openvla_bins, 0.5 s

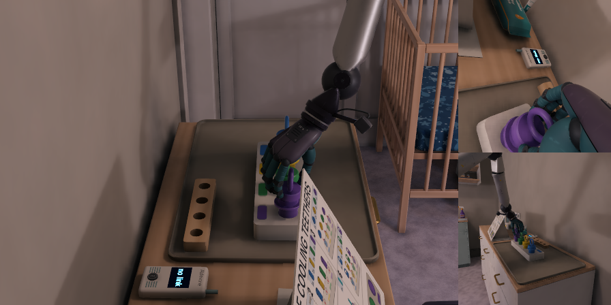R 124 69 1369, -4 82 57, -83 29 -48, 42, tips 15 20 124, 22 77 125, 4 76 125, -12 70 122, -28 72 110. Base. Camera 839, -4 -87 -48

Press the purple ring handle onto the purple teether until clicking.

127 131 131 131 127 129 72 128 128 128 128 128 128 128 128 128 128 128 128 128 128 128 128 128 128
